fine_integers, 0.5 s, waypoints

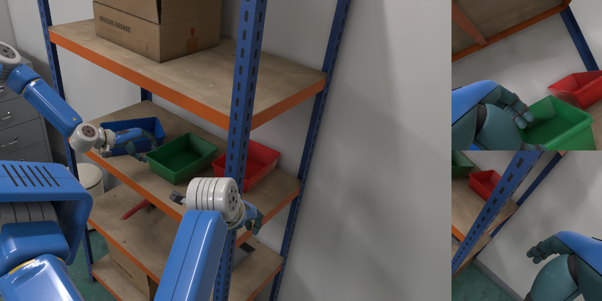R 407 -405 244, 0 0 -100, 100 0 0, 96, tips 15 -12 123, 21 106 124, 4 106 125. L 606 123 114, 48 -33 -81, -86 -2 -50, 36, tips 15 -21 125, 21 -73 126, 4 -72 125. Base. Camera -70 -726 857, 66 51 -55, 65 -76 8
40651,-40458,24407,-22183,-22201,-1,9600,1503,-1202,12308,2122,10563,12425,405,10632,12533,60620,12300,11447,-19532,21034,-8971,3626,1516,-2128,12450,2104,-7263,12564,425,-7246,12523,0,0,0

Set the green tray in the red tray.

40659,-40437,24410,-22191,-22209,16,9600,1500,-1198,12309,2123,10560,12426,403,10630,12534,62789,12125,7312,-19532,21039,-8973,2006,1527,-3137,12354,2103,-6322,12471,427,-6632,12526,-2,12,0
